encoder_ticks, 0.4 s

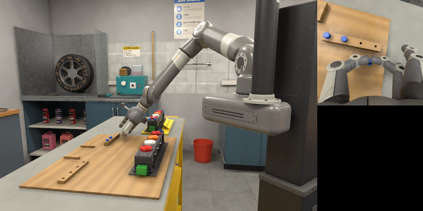R joints 20 63 39 101 66 -6 -39, 702 219 33, 41 45 -80, 82 -57 10, 0, tips 0 -13 157, 30 95 176, 0 10 159, -30 95 176. Torso joints 860. Base. Camera -388 689 369, 83 -54 -15, -55 -84 -1
2279,2765,2492,3200,2800,1984,1609,0,0,-13,157,30,95,176,0,10,159,-30,95,176,860,0,0,2048

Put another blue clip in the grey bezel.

2039,2658,2209,3180,2832,2160,1679,0,0,-9,154,30,94,176,0,3,155,-30,94,176,860,0,0,2048
